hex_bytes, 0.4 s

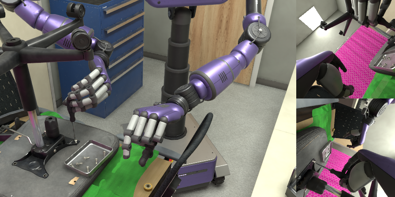R -277 684 1080, -66 24 -71, 72 -5 -69, 26, tips 26 55 218, 36 106 219, 7 107 218, -21 102 213, -48 106 191. L -24 759 866, -33 66 -68, 53 72 44, 45, tips 27 -33 218, 27 -132 220, 11 -76 130, -17 -70 116, -37 -68 104. Camera 1605, 1 52 86, 100 -2 0

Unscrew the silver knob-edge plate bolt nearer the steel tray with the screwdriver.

82482E802B977DB8D6EF78008008008008008008008008008008008008008008007FF800800800800800BBE800800800800800800800800800800800800800800800
